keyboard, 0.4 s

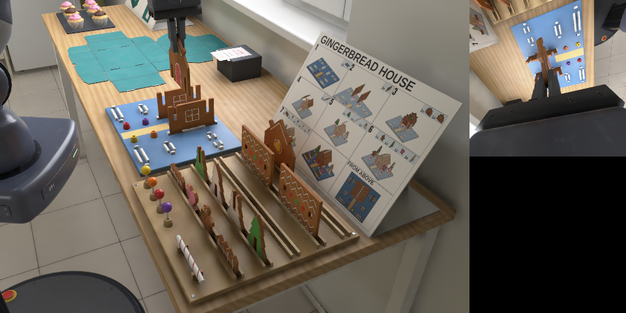R -130 383 1014, 0 100 0, -90 0 -44, 7. Base. Camera 620, 0 57 83, 100 -1 0

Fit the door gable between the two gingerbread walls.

> a33 f12 w31 x1
